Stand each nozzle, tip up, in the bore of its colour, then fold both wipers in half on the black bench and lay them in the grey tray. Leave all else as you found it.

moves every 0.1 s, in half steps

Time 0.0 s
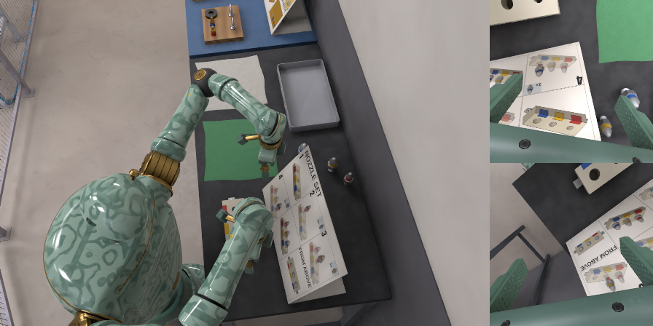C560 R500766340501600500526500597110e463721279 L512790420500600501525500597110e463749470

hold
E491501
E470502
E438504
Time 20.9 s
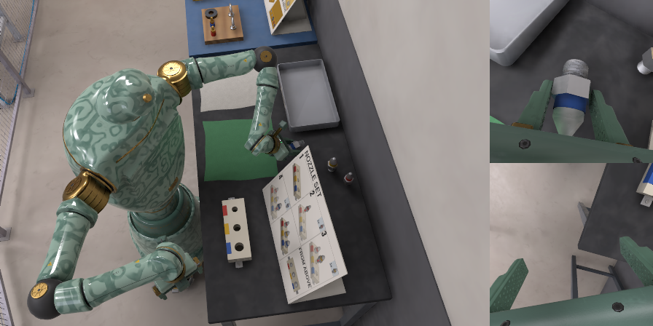C560 R447797326501600500580499560110e377747306 L539838465567567533544500410044e509766509

L443464507485494515500
L420508503477490521500
L414522486474488525500
L418512468474486527500
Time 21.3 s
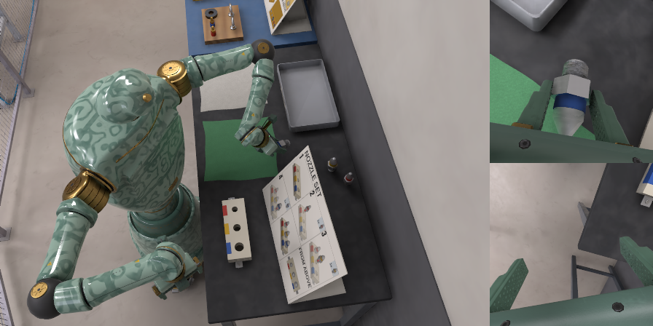C560 R447797326501600500580499560110e377747306 L523836464553581525551493414044e507763515

L424498449474486527500
L429488433473488525500
L434476417473488525500
L439468405473486525500
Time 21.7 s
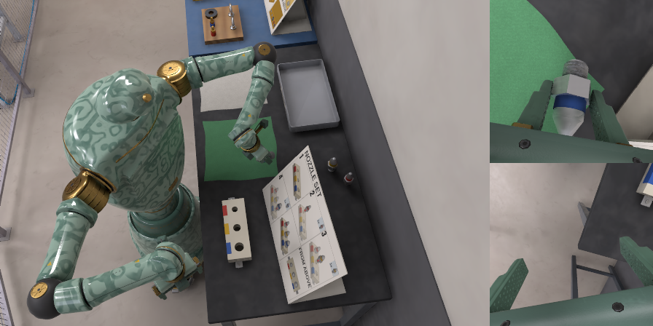C560 R447797326501600500580500560110e377747306 L509834449534593512561488422044e509762510

L445466398473486525500
L447468394473486525500
L451472393473486525500
L454478391471486526500
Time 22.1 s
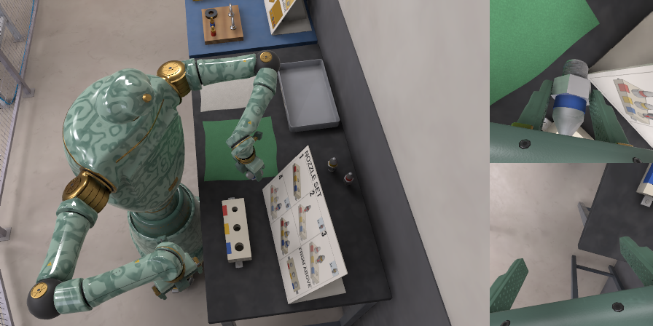C560 R447797326501600500580500560110e377747306 L498829427516599496571486431044e511760498

L461484390471486526500
L468490390471486526500
L471496389473488525500
L476500389471488526500
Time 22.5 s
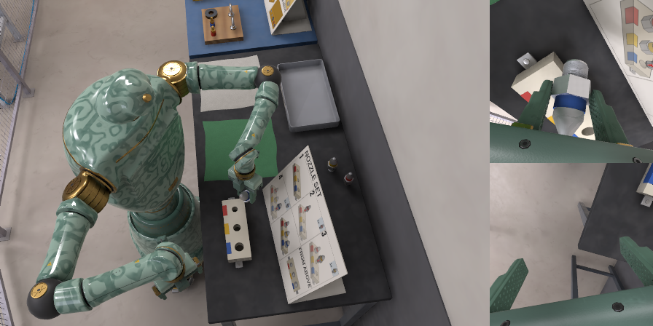C560 R447797326501600500580500560110e377747306 L492828405499598478580488441044e512765487

L480498391471486526500
L482492397471486526500
L482484401471486526500
L482476405471486526500
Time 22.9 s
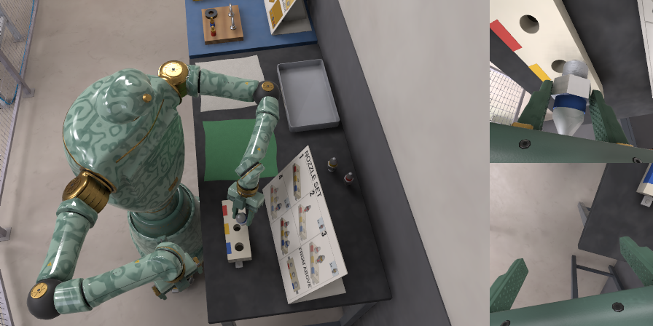C560 R447797326501600500580499560110e377747306 L488827383484589458587493451044e511774478

L483468412473486525500
L485464420472486524500
L487478437476486519500
L490498455482490514500
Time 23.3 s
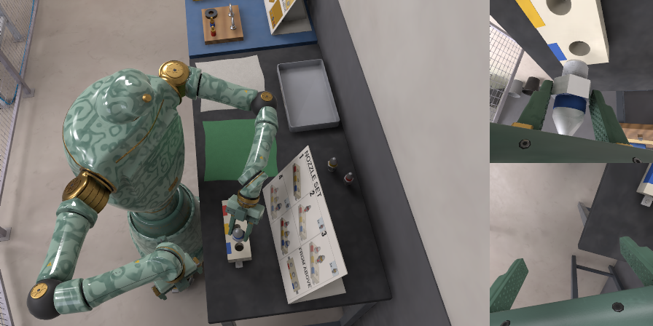C560 R447797326501600500580499560110e377747306 L486823369476578442592499460044e508781472

L494520476488494508500
L497530490
L499522498
L500506500500500500500
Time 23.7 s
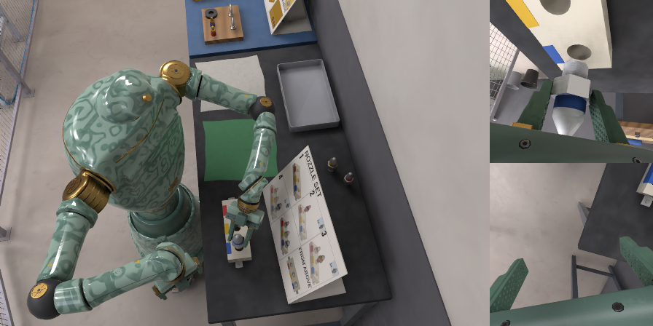C560 R447797326501600500580499560110e377747306 L485828366475575439592500462044e507786471

hold
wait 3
L496496502
L496494502
hold
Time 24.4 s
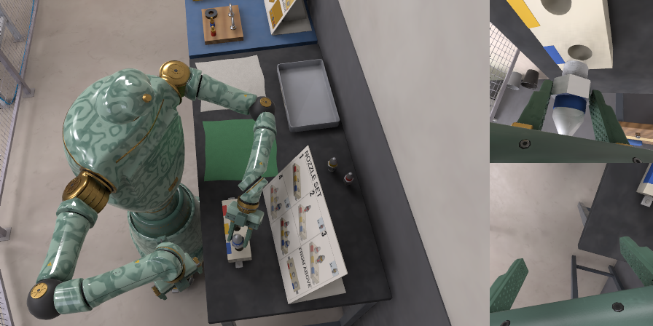C560 R447797326501600500580499560110e377747306 L485828366475576440592500461044e507786471

hold
hold
L501500502
L501504502
L501508502
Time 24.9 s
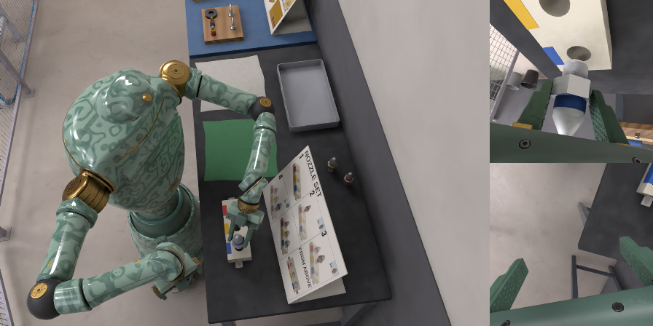C560 R447797326501600500580499560110e377747306 L485829366475576440592500461044e507786471

L501508502
L498508501
L498508501
L500508500
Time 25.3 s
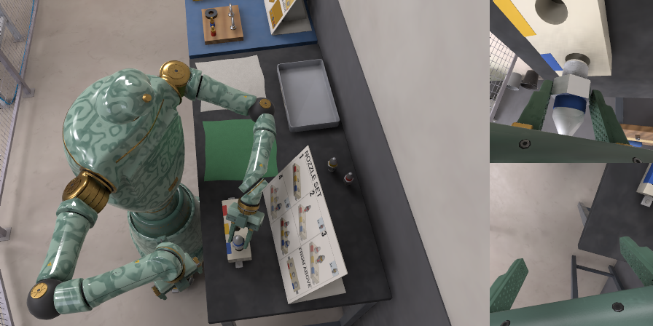C560 R447797326501600500580499560110e377747306 L485831366475576440592500461044e506788471

L501508502
L501508502
L499508503
L498508501
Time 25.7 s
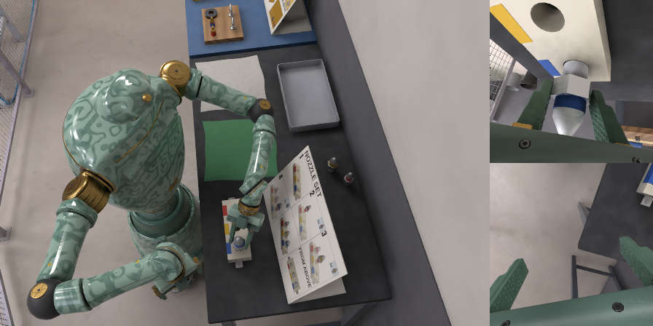C560 R447797326501600500580499560110e377747306 L485834366475576440592500461044e506789471

L498510501
L501508502
L501508502
L499508503
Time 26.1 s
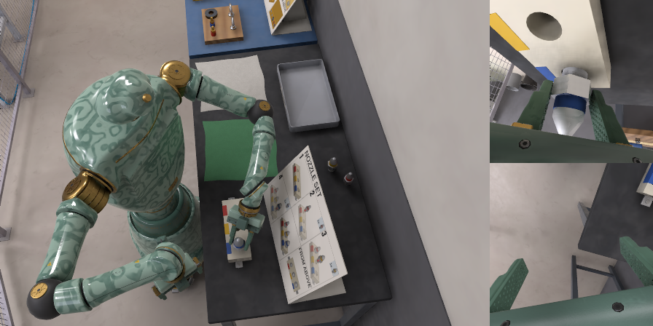C560 R447797326501600500580499560110e377747306 L485836366474576440592500461044e505791471

L498510501
L498508501e500500500
L500508500
L501508502
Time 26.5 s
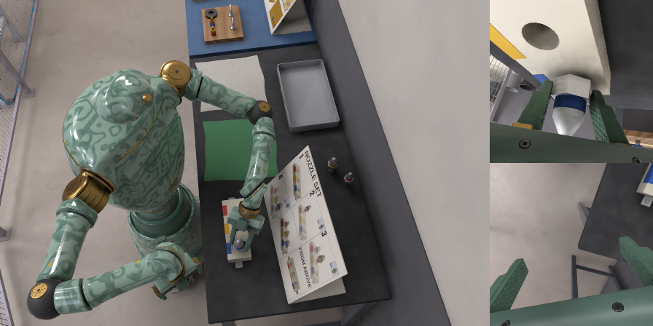C560 R447797326501600500580499560110e377747306 L485839366474576440592500461044e505792471

L499508503
L499506503
L499496503
hold
L500496500
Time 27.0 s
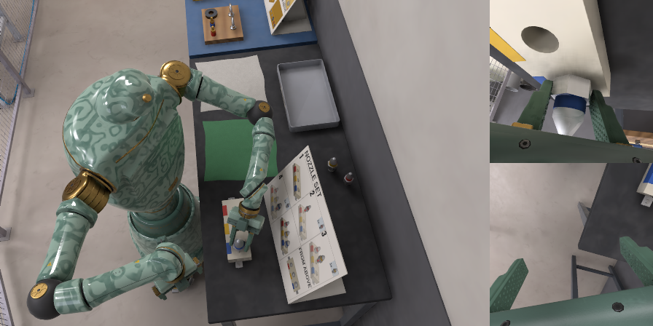C560 R447797326501600500580499560110e377747306 L485839367475576440592500461044e505792471

hold
hold
hold
L500494518500494500520
L501488540501488502500
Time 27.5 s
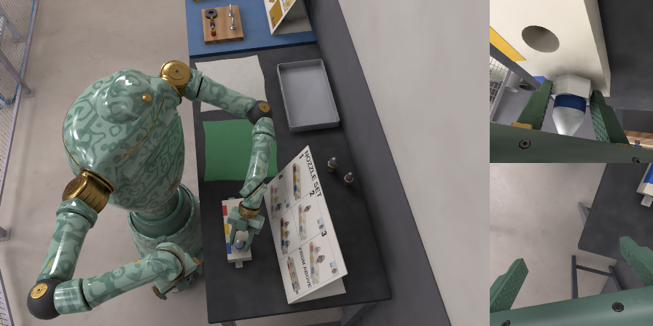C560 R447797326501600500580499560110e377747306 L486839367476576439593500463058e505792472

L503480571506478503500
L506476589509472504500
L510474601509468504500
L511474607509466504500
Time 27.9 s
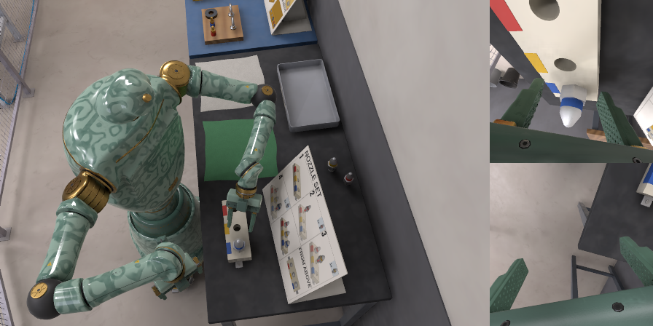C560 R447797326501600500580499560110e377747306 L487834384486578439598504481064e509787488

L512476611512464505500
L518478612512464505500
L522482612514466506500
L529486611515466508500
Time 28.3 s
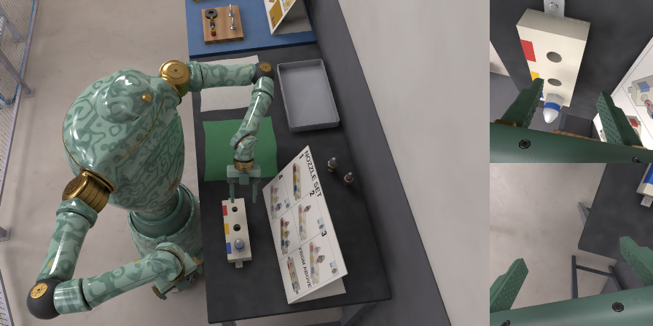C560 R447797326501600500580499560110e377747306 L491829407498582443599507507064e508781509

L538490609517466507500
L548494606517466507500
L561498599517468507500
L572498591515468508500
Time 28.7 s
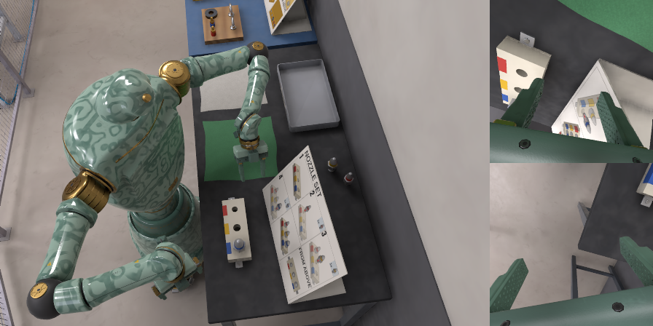C560 R447797326501600500580499560110e377747306 L500827429507588452594510532064e502774527

L584498580514468506500
L593500571513468504500
L598500564513470502500
L604500557510472502500
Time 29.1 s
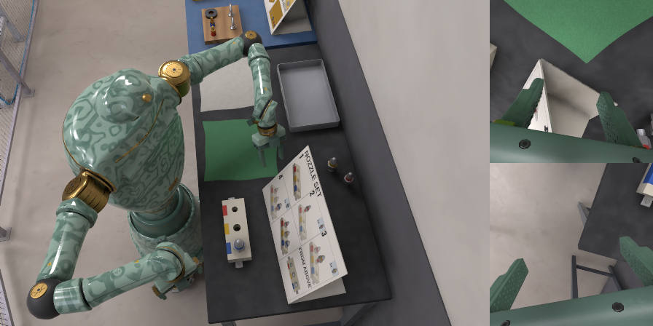C560 R447797326501600500580499560110e377747306 L519827444513592463584510553064e497771535

L604498545510472502500
L608496534511470503500
L610492522511466503500
L614490511511466503500e536486443
